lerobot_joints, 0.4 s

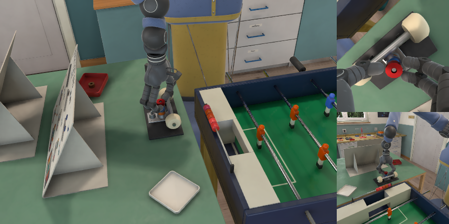R joints 125 23 -143 109 -45 19 -160, 748 -174 825, 1 0 -100, 85 -53 0, 32, tips 0 -28 158, 15 27 160, -15 27 160. Torso joints 566. Base. Camera 1699 -81 1576, -77 -6 -64, -2 100 -6
{"j1.pos": 125.3, "j2.pos": 23.1, "j3.pos": -143.2, "j4.pos": 108.9, "j5.pos": -45.2, "j6.pos": 19.0, "j7.pos": -159.6, "grip.pos": 21, "thumb_x.pos": 0.0, "thumb_y.pos": -27.7, "thumb_z.pos": 158.4, "index_x.pos": 15.2, "index_y.pos": 26.7, "index_z.pos": 160.3, "middle_x.pos": -15.2, "middle_y.pos": 26.6, "middle_z.pos": 160.4, "t1.pos": 565.9, "forward.pos": 0.0, "left.pos": 0.0, "turn_left.pos": 0.0}

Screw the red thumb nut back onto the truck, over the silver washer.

{"j1.pos": 125.2, "j2.pos": 23.3, "j3.pos": -142.8, "j4.pos": 108.9, "j5.pos": -45.6, "j6.pos": 19.1, "j7.pos": -160.7, "grip.pos": 21, "thumb_x.pos": 0.0, "thumb_y.pos": -27.6, "thumb_z.pos": 158.4, "index_x.pos": 15.2, "index_y.pos": 27.3, "index_z.pos": 161.0, "middle_x.pos": -15.2, "middle_y.pos": 26.3, "middle_z.pos": 160.5, "t1.pos": 565.3, "forward.pos": 0.1, "left.pos": 0.2, "turn_left.pos": 0.0}
